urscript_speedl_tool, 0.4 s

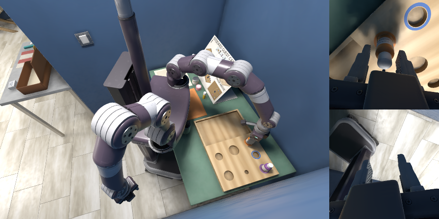R -213 797 74, 0 100 0, -71 0 -70, 48. L 438 887 355, 1 100 0, -58 1 -81, 48. Base. Camera 973, -6 84 54, 100 7 0

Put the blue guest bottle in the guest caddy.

speedl(in_tool([0.000, 0.000, 0.000, 0.00, 0.00, 0.00]), a=5) # right
rq_move(124) # right
speedl(in_tool([-0.149, -0.108, -0.099, 0.01, 0.03, -0.31]), a=5) # left
rq_move(124) # left
set_base([0.000, 0.000, 0.000])
